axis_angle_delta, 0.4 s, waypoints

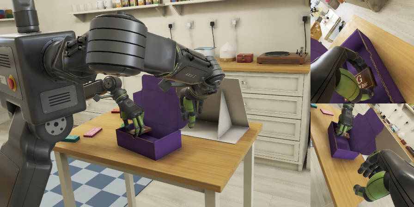R 303 -364 1021, 13 17 -98, 54 82 22, 26, tips 15 26 124, 21 67 126, 3 67 125, -12 68 121, -28 70 110. L 374 2 871, 9 -2 -100, -3 100 -2, 43, tips 15 -11 124, 24 -68 125, 7 -69 125, -10 -42 56, -22 -42 51. Base. Camera -324 -918 1335, 64 71 -29, 73 -68 -8

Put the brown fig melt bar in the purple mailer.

right position: 0.0 0.0 0.0; thumb: 0.0 0.1 0.0; index: 0.1 0.0 0.0; middle: 0.0 0.0 0.0
left position: 0.4 -0.1 -4.4; rotation: -0.31 -0.95 0.00 0.2; gripper: 2.8; thumb: 0.1 -1.6 -0.2; index: -0.1 0.8 -0.2; middle: 0.0 0.7 -0.2; ring: 0.0 0.0 0.0; little: 0.1 0.0 0.0
base: 0.0 0.0 0.0
